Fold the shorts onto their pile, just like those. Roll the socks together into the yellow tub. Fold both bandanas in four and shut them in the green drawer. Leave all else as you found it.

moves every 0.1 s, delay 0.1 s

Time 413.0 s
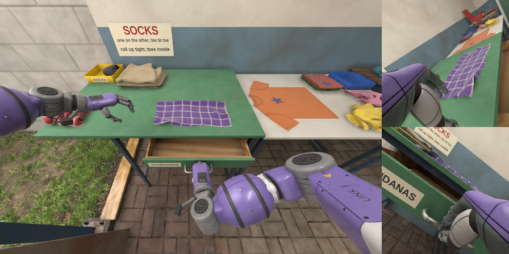C548 R505639304500592540500460592000t516542622i520554624m505555624r487557622e573577278 L427593351529593524428538442052t515486625i521420625m504420626r487419621e381529261 E500548

R499497463498501500500e499514488
R499497471e501512488
hold
hold
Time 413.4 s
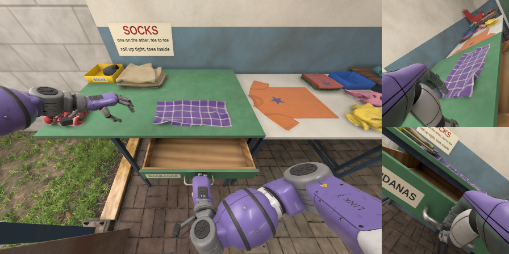C548 R504639293501593538501462593000t515542622i518554624m505554623r487557622e572581274 L427592351529593524428538442052t515486625i521420625m504420626r487419621e380529261 E500548

hold
R499496491499500500500e503505493
R499496485e505510485
R499496482499500501500e506512483
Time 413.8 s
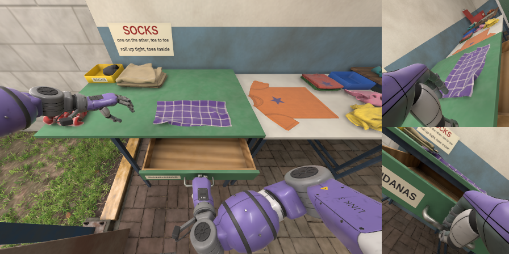C548 R504639291501593537501463593000t515542622i518554624m505554623r487557622e573583272 L427593351529593524428538442052t515486625i521420625m504420626r487419621e381529261 E500548

R499497482498500501500e505512482
R499496483e505512481
R499496483499500500500t504521490m500494497r501497499e504511481
R499497483499500500500e502510483
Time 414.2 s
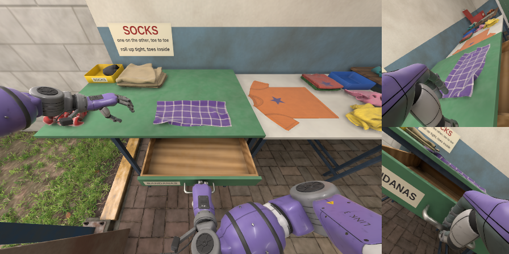C548 R504639285500594535501465594000t515542622i518554624m505554623r487557622e575588264 L427592351529593524428538442052t515486625i521420625m504420626r487419621e381529261 E500548

R499496483e501508486
R499496488499500500500
hold
hold
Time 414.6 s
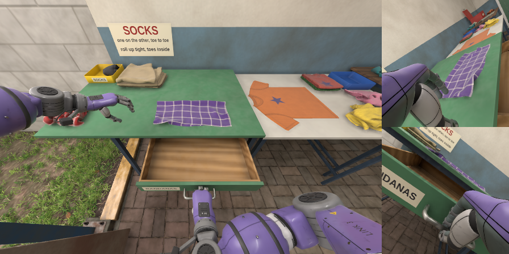C548 R504639280501594534501466594000t515542622i518554624m505554624r488557622e576591259 L427592351529593524428538442052t515486625i521420625m504420626r487419621e381529261 E500548

R499496492
R499496486499500500500e501506489
R499497483e502507485
R499497485499500501500e501506486
R499496490t504521491i502485494r500497499e501504492
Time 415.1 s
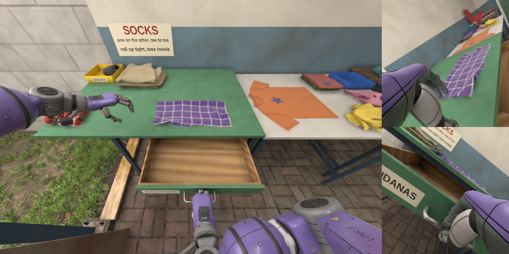C548 R504639277501594533501467594000t515542622i518554624m505554624r488557622e576592255 L427592351529593524428538442052t515486625i521420625m504420626r487419621e381529261 E500548

R499496494499500500500
hold
Rt503522490i496486494m500493497
hold
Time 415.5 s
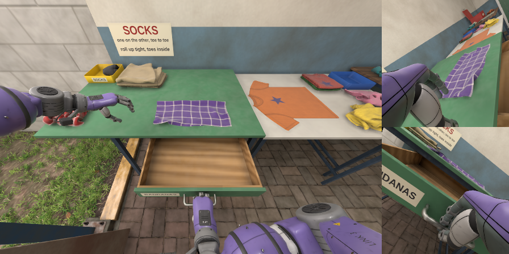C548 R505639275501595533501467595000t517543623i524553625m505554624r488557622e577593253 L427592351529593524428538442052t515486625i521420625m504420626r487419621e380529261 E500548

R498496492
R499497488i500484492m500492496e500505489
R499496485e501506484
R499496485e500505485
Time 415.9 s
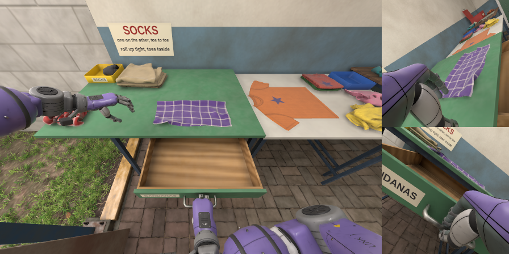C548 R504639273501595532501468595000t515543623i521554625m505554624r487557622e577594251 L427592351529593524428538442052t515486625i521420625m504420626r487419621e381529261 E500548

R498496490
Ri495486494
hold
Ri497485493
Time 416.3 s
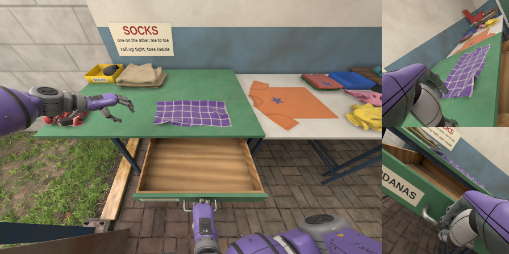C548 R505639270501595532501468595000t516543623i523553624m505553624r488557622e577595248 L427592351529593524428538442052t515486625i521420625m504420626r487419621e380529261 E500548

Rt503516493i500487495m500495497r500498499
R498496496t501506498i500496498m500498499r500499500e500502495
R498496495501500500500t500499500i499500500m500501500r500501500e500503491
Rt500499500i499501500r500501500e501503490
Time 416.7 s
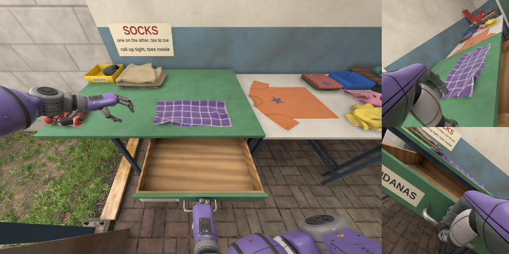C548 R504639270501595532501468595000t516543623i522554625m504554624r487558622e577596247 L427592351529593524428538442052t515486625i521420625m504420626r487419621e380529261 E500548

R498497495t500501499i500499499m500499499r500499499
R499498495501499500500t500501500i500499499m500499499r500499499e502503491
R499498496t500499500i500500499m500500499r501501499e502503489
R497494496498500500500t500491500i500507499m500507498r501505499e500503491
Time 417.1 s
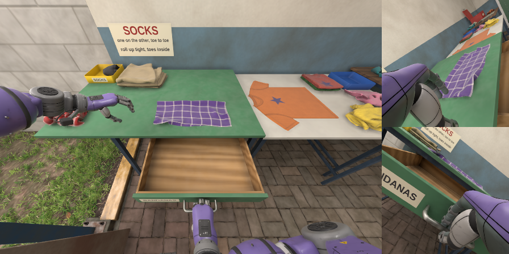C548 R504639269501594534501466594002t515540623i521558625m504557626r487560623e578597244 L427593351529593524428538442052t515486625i521420625m504420626r487419621e381529261 E500548

R494488497496500500500t500494500i500502499m500502498r501501499e497503493
R491482498495500500500t500490501i499506500m500506499r500505499e493505492
R488478500495500500500t500494501r500503500e489507490
R486476500495500500500t500493501i500505501m500506501r499505500e484509489
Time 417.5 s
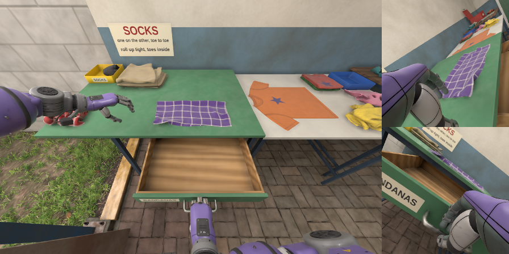C548 R502634269501595530501470595015t515533624i521562625m504562624r488564622e576598240 L427592351529593524428538442052t515486625i521420625m504420626r487419621e381530261 E500548

R485477501495500500500e480510489
R481477507492500500500t500497500i500502500m500502501r500503500e473512489
R479479513490500500500t500498500i500502500e466512489
R481482520488500500500t500498500i500502500m500502500r500502500e463510492
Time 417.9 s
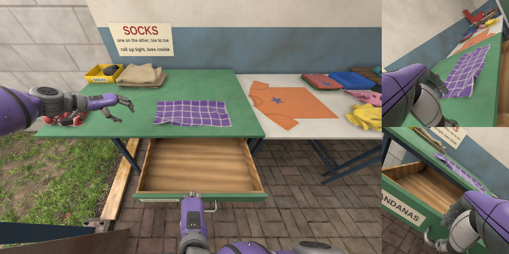C548 R495624270500598520501480598027t515526624i521568625m504568625r487569622e567602236 L427592351529593524428538442052t515486625i521420625m504420626r487419621e381530261 E500548

R485484526488499500500t500497500i500502500m500502500e466506503
R492488530491495500500i500502500m500502500r500502500
R499490535494491500500t500498500i500502500m500502500r500502500
R502492537495489500500t500498500i500502500m500502500
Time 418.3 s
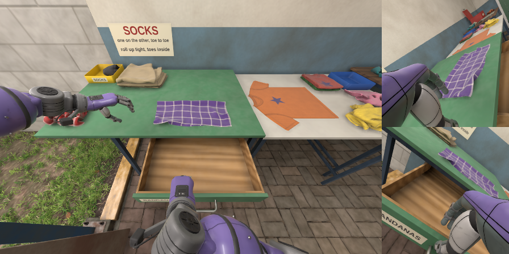C548 R489617280500600503498497600032t515523624i521570625m504570625r487571622e554605237 L427592351529593524428538442052t515486625i521420625m504420626r487419621e381529261 E500548

R502493538495488500500t500498500i500502500m500502500r500502500
R504492536498486500500t500498500
R507490534501483500500t500498500i500502500m500502500r500502500e519488526
R511490532502482501500e524486524
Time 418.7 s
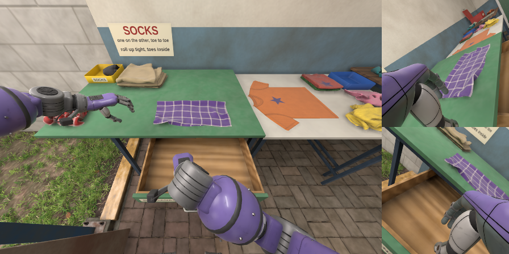C548 R490613295501600497479503598036t515521624i521573625m504573625r487573622e556602249 L427592351529593524428538442052t515486625i521420625m504420626r487419621e381529261 E500548

R514490530501482501500t500498500i500502500m500502500r500502500e526485520
R515489528501482501500
R516489527502482501500t500498500i500502500m500502500r500502500
R516490524502482502500
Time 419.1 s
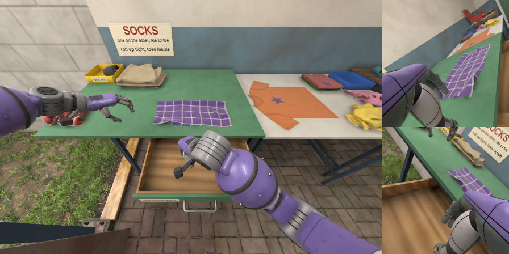C548 R495609309501600499453502588041t515519624i521575625m504575625r487575622e566595258 L427592351529593524428538442052t515486625i521420625m504420626r487419621e381529261 E500548

R515489522502483502500t500498500i500502500m500502500r500502500
R514489521502482502500
R514489520501482503500t500497500i500502500m500502500r500502500
R515489519501483503500
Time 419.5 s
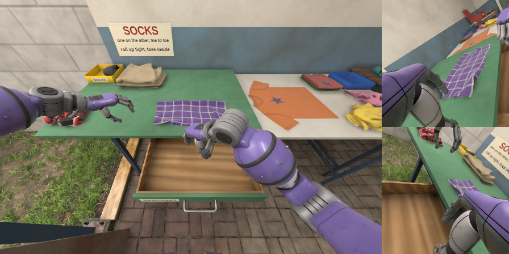C548 R501605318499600501433498574044t515518624i521577625m504577625r487577622e576588264 L427592351529593524428538442052t515486625i521420625m504420626r487419621e381530261 E500548

R515489519502483503500i500502500m500502500r500502500
R515489517502483502500
R515488516502482502500t501498500i500502500m500502500r500502500
R515488514501482502500
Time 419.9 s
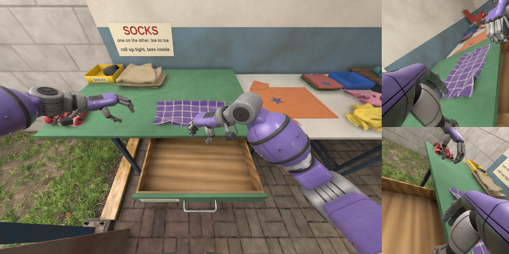C548 R508599327494600503414493551049t514515624i521579625m504579625r487579622e582581268 L427592351529593524428538442052t515486625i521420625m504420626r487419621e381529261 E500548

R515490511501484502500
R510493507501490502500t500499500
hold
hold
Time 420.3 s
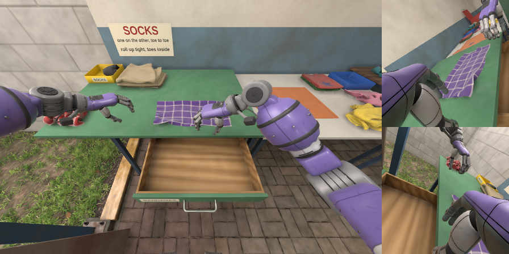C548 R514595332490599503405489531052t515514624i521580625m504580625r487581622e584576272 L427592351529593524428538442052t515486625i521420625m504420626r487419621e380529261 E500548

hold
hold
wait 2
R500500499
hold
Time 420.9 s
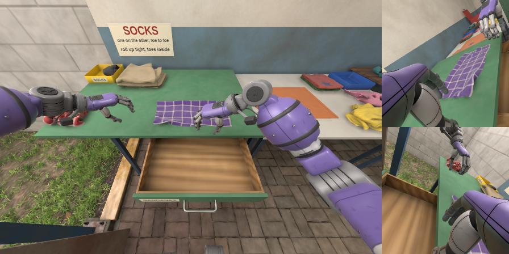C548 R513595332490599503405489530052t515513624i521580625m504580625r487581622e584576272 L427592351529593524428538442052t515486625i521420625m504420626r487419621e381529261 E500548

hold
hold
B504499500
B515498500
B531496500
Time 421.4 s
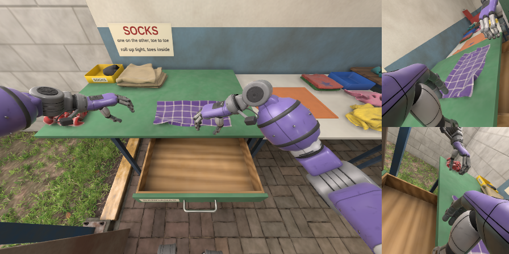C548 R514595332490599503405489531052t515513624i521580625m504580625r487581622e584576272 L427592351529593524428538442052t515486625i521420625m504420626r487419621e381530262 E500548

B544494501
B551493501
B552493500
B543494500
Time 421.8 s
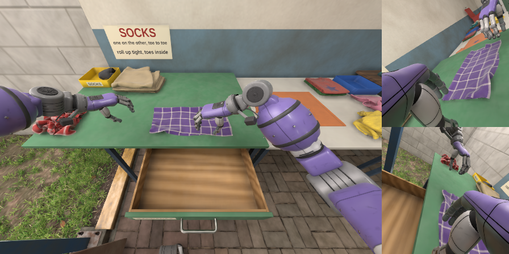C548 R514595332490599503405489531052t515513624i521580625m504580625r487581622e584576272 L427592351529593524428538442052t515486625i521420625m504420626r487419621e381529261 E500548

B532496500
B515498500
hold
hold
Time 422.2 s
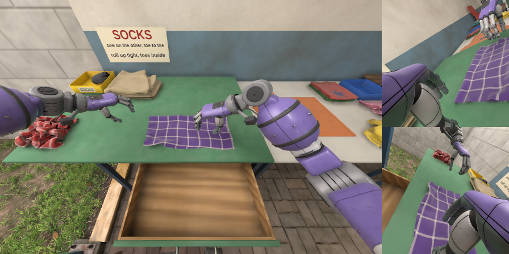C548 R513595332490599503405489531052t515513624i521580625m504580625r487581622e584576271 L427593351529593523428537442052t515486625i521420625m504420626r487419621e380529260 E500548

hold
hold
hold
hold
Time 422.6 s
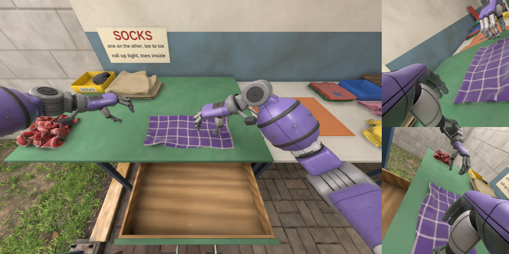C548 R513595332490599503405489531052t515513624i521580625m504580625r487581622e584576272 L427592351529593524428538442052t515486625i521420625m504420626r487419621e381529261 E500548

hold
hold
L498499500
L495497500502499501500
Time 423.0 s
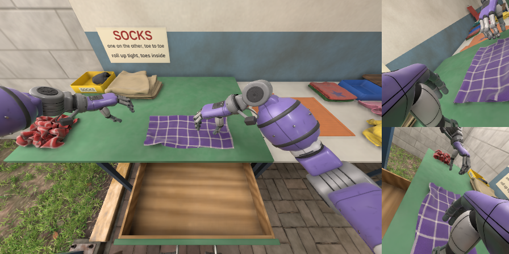C548 R514595332490599503405489531052t515513624i521580625m504580625r487581622e584576272 L427592351529593524428538442052t515486625i521420625m504420626r487419621e381529261 E500548

L491494501503498501500
L487491501504498502500
L483488500506497502500e494493488
L479486499507496502500e493493485
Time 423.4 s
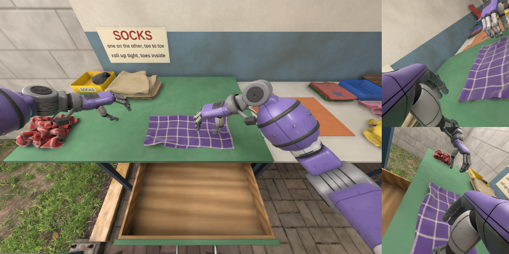C548 R514595332490599503405489531052t515513624i521580625m504580625r487581622e584576272 L423590352527592528429539442052t515486625i521420625m504420626r487419621e379529259 E500548

L475484499508495503500e492494482
L473483498509494503500e492495480
L471482495510493503500e490497475
L470481494511492503500e490498472
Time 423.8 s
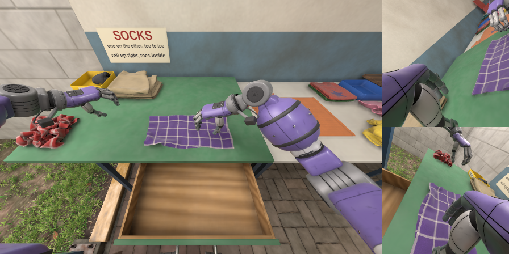C548 R514595332490599503405489531052t515513624i521580625m504580625r487581622e584576272 L412583352521589541431543441052t515486625i521420625m504420626r487419621e376526251 E500548

L470482492511492503500e491503471
L469481490512491503500e492507468
L471484488512491502500
L473486487512490501500
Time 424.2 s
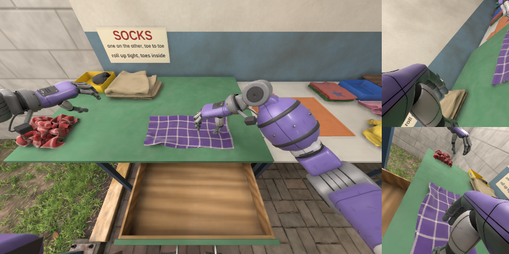C548 R514595332490599503405489531052t515513624i521580625m504580625r487581622e584576272 L399574349510581558437550441052t515486625i521420625m504420626r487419621e372527238 E500548

Re500500501 L477489487512490500500e498521468
L484492488512490499500
L490495490513490497500
L497501492511491497500
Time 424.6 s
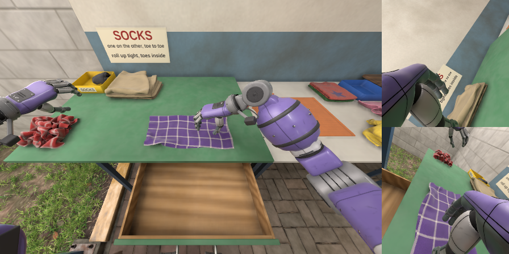C548 R514595332490599503405489531052t515513624i521580625m504580625r487581622e584576272 L388569344500569572445561442052t515486625i521420625m504420626r487419621e371535224 E500548

L504506497509492497500
L512512502507493497500
L522514507505495497500
L533514511504497497500
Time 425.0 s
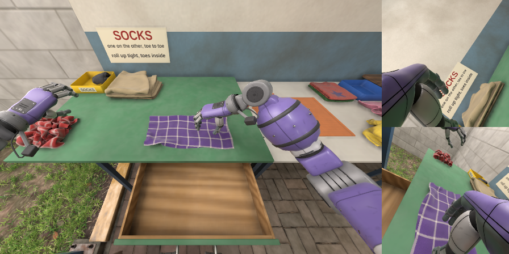C548 R514595332490599503405489531052t515513624i521580625m504580625r487581622e584576272 L389571343493559581456571445052t515486625i521420625m504420626r487419621e375553218 E500548

L543512515503499498500
L550507518502501497500e520537522
L547501522501500496500e522535527
L538498527498498495500e523530534
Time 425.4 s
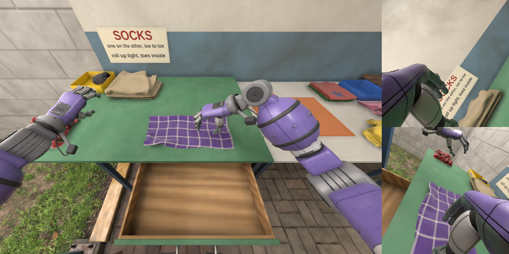C548 R514595332490599503405490531052t515513624i521580625m504580625r487581622e584576272 L407576349494555583460575447052t515486625i521420625m504420626r487419621e382569225 E500548

L526498531493496493500e522522539
L523498532489497492500e522515542
L528497531487500493500e523509544
L536494527487504495500e523504545
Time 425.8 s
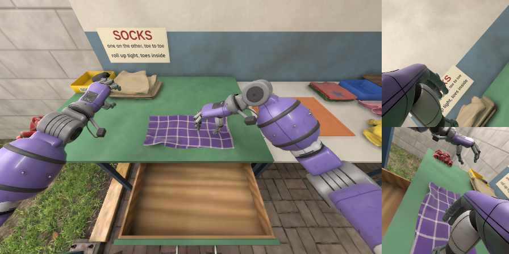C548 R514595332490599503405490531052t515513624i521580625m504580625r487581622e584576272 L422575362496563577470573439052t515486625i521420625m504420626r487419621e392579241 E500548

L545490522487508497500e523498545
L551490517486513500500e524493545
L553496511485518505500e523488543
L550508505484523511500e520484539
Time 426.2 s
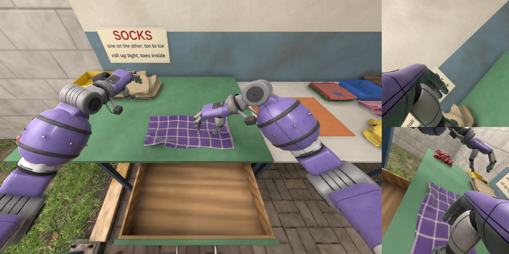C548 R514595332490599503405489531052t515513624i521580625m504580625r487581622e584576272 L442573371508578562464560429052t515486625i521420625m504420626r487419621e403579261 E500548

L540516499485525514500e516482532
L532518494487527514500e513482527
L525518491489527513500
L520514490492525511500
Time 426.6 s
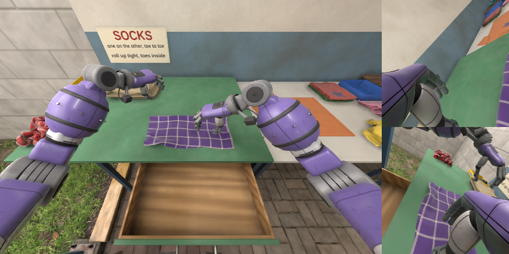C548 R514595332490599503405489531052t515513624i521580625m504580625r487581622e584576272 L461579370510591540429535438052t515486625i521420625m504420626r487419621e411572276 E500548

L517509490494524509500
L514506490495523506500e507485514
L512503490497522505500e506485513
L510500491498519504500e506487511
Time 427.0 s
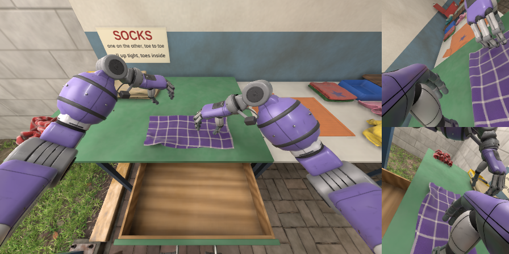C548 R514595332490599503405489531052t515513624i521580625m504580625r487581622e584576272 L469583365509596527408518467052t515486625i521420625m504420626r487419621e415565283 E500548

L509498492498517502500e506488510
L507498493499514501500e505490508
L505498494500512501500e504492506
L504498496500509501500e503493505
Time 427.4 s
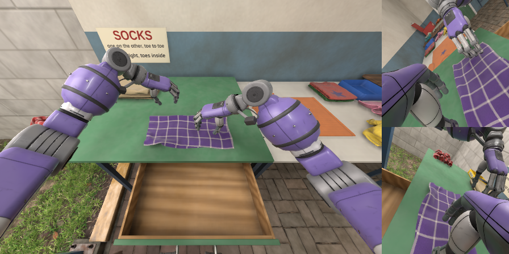C548 R513595332490599503405489531052t515513624i521580625m504580625r487581622e584576272 L473583362512597522401514492052t515486625i521420625m504420626r487419621e417560287 E500548

L502498497499506500500
L501499498499504500500
hold
L500500500500500500500
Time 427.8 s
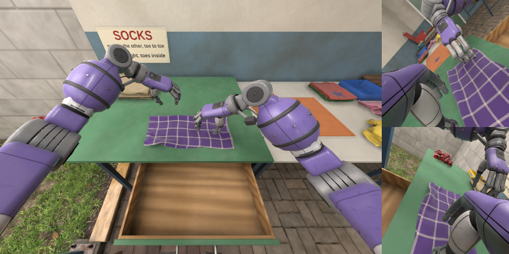C548 R514595332490599503405489531052t515513624i521580625m504580625r487581622e584576272 L474582360514597521401513502052t515486625i521420625m504420626r487419621e418558289 E500548

hold
hold
R489505501500496499500 L512513502
R477510502500493499500t500501500m500499500 L524525503500499501500i500501500r500501500
R474512503500492499500 L528529503500499502500
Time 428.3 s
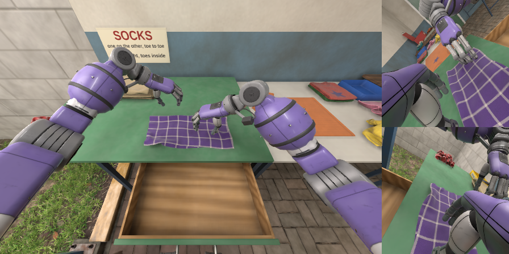C548 R510596332490600503404490527052t515513624i521580625m504580625r487581622e582576273 L477586361513597520401513502052t515486625i521420625m504420626r487419621e419559289 E500548

R476511502500492499500t500502500i500499500r500499500 L526526502t500499500
R479511501500492499500t500501500 L524524502501500501500
R481511502500492499500 L521523502500500502500m500501500
R484510502500492499500 L516521502
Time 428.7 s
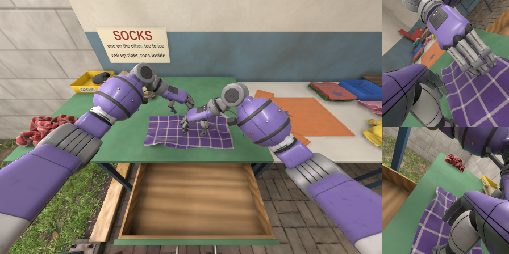C548 R500601333492600501401492515050t515515624i521579625m504580625r487580622e574577277 L488598361511597521401511502051t515486625i521420625m504420626r487420621e428563290 E500548

R486511501500491499500t500501500i500499500 L514520501501500501500t500499500r500501500
R491510501500492499500m500499500 L510516501501499502500i500501500
R495509500500493499500 L506514500
R498510500500495499500 L503513500
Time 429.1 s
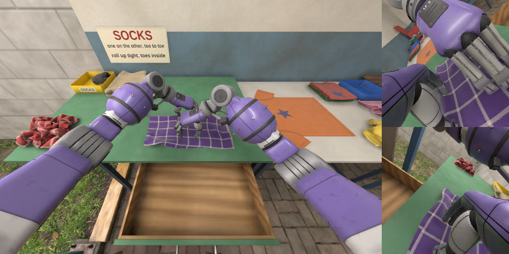C548 R495606334493600500400493502049t515515624i521579625m504579625r487580622e567577281 L494605362508597521400508501050t515485625i521421625m504421626r487421622e433565290 E500548

R499511500 L501513500
R500510500 L500511500
R500510500 L500509500
R500508500 L500507500
